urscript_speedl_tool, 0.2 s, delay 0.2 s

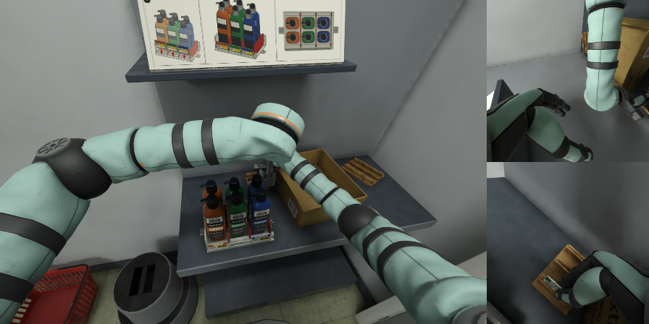R 75 568 503, -8 95 -30, -23 28 93, 0, tips 13 31 105, 18 42 105, 4 44 105. L 70 267 393, -36 61 71, -88 2 -47, 63, tips 13 -2 105, 17 -78 105, 3 -77 105. Base. Head -11 38. Camera 1438, 1 67 75, 100 -1 0

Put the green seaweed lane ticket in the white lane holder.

speedl(in_tool([0.002, -0.012, -0.033, 0.00, 0.00, 0.00]), a=5) # right
rq_move(255) # right
set_thumb([0.001, 0.010, -0.003]) # right
set_index([0.000, 0.000, 0.000]) # right
set_middle([0.000, -0.007, 0.002]) # right
speedl(in_tool([0.000, 0.000, 0.000, 0.00, 0.00, 0.00]), a=5) # left
rq_move(54) # left
set_thumb([0.000, 0.000, 0.000]) # left
set_index([0.000, 0.000, 0.000]) # left
set_middle([0.000, 0.000, 0.000]) # left
set_base([0.000, 0.000, 0.00])
set_head([0.00, 0.00])
